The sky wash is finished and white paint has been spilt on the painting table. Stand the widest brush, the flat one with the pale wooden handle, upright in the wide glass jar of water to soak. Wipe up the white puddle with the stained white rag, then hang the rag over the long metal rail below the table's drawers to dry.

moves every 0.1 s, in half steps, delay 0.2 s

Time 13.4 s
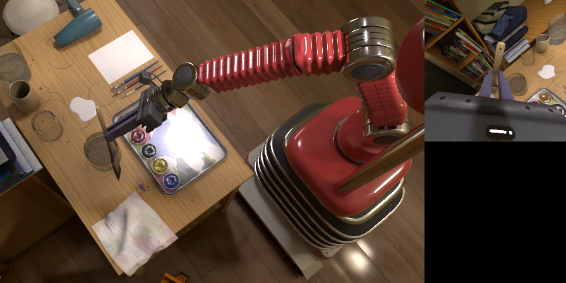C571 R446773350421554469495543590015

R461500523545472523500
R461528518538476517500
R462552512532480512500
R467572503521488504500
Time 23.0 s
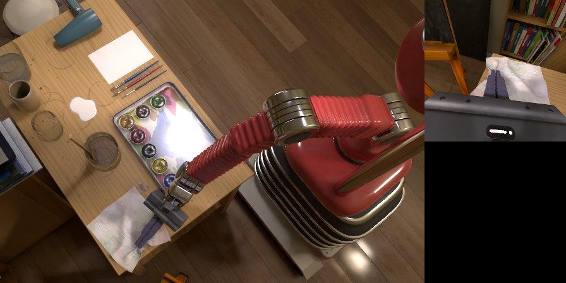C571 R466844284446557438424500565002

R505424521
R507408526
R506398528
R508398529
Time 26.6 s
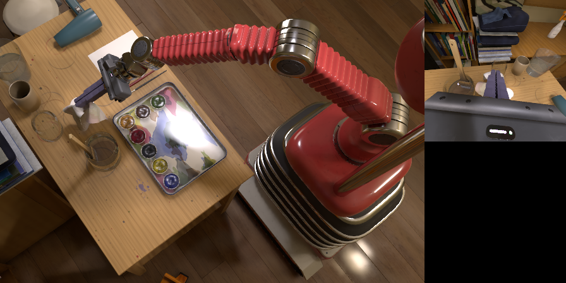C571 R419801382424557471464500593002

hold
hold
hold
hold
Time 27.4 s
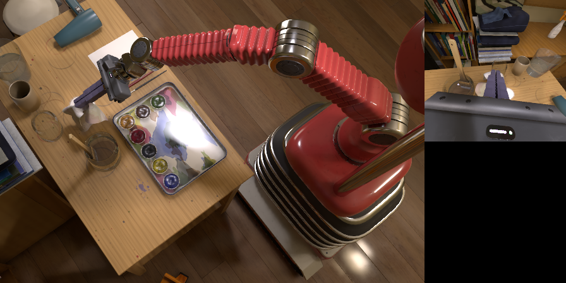C571 R419801382424557471464500593002

hold
hold
hold
hold
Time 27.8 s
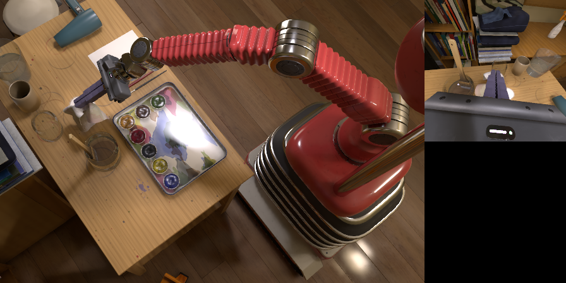C571 R419801382424557471464500593002

hold
hold
hold
hold
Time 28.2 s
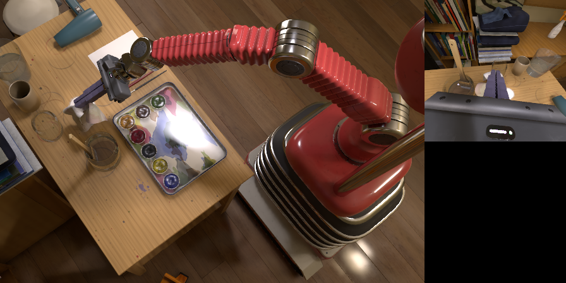C571 R419801382424557471464500593002

hold
hold
hold
hold
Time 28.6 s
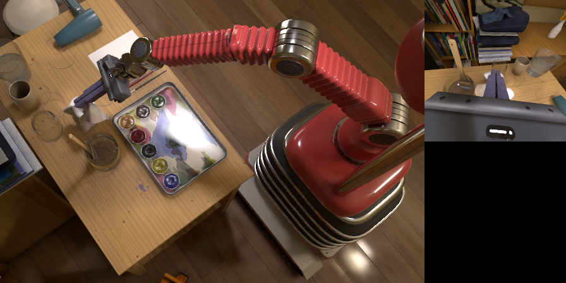C571 R419801382424557471464500593002

hold
hold
hold
hold
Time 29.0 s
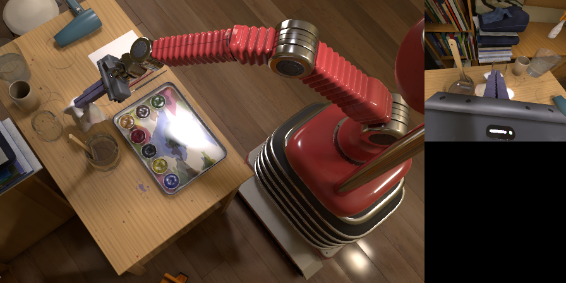C571 R419801382424557471464500593002

hold
hold
hold
hold
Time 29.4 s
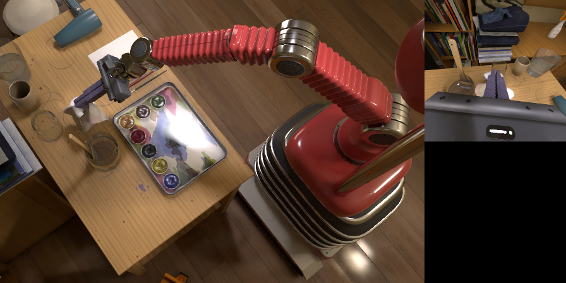C571 R419801382424557471464500593002

hold
hold
hold
hold
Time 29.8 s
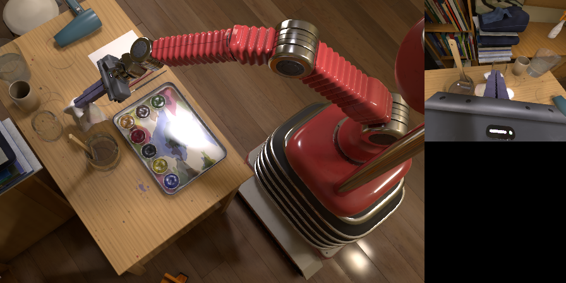C571 R419801382424557471464500593002

hold
hold
hold
hold
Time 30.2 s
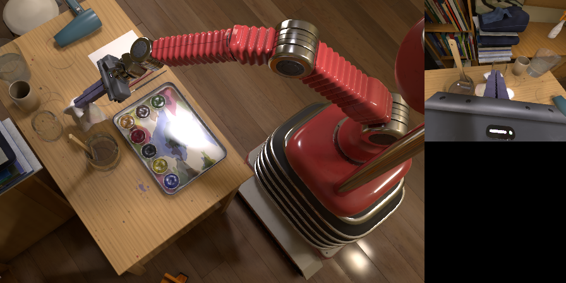C571 R419801382424557471464500593002

hold
hold
hold
hold
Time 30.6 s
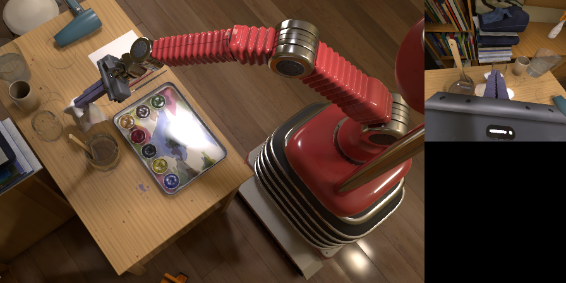C571 R419801382424557471464500593002

hold
hold
hold
hold
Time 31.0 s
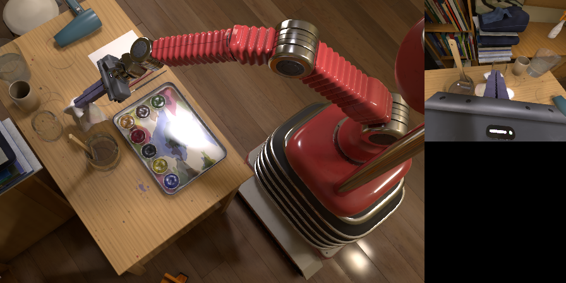C571 R419801382424557471464500593002

hold
hold
hold
R502520496500498500500
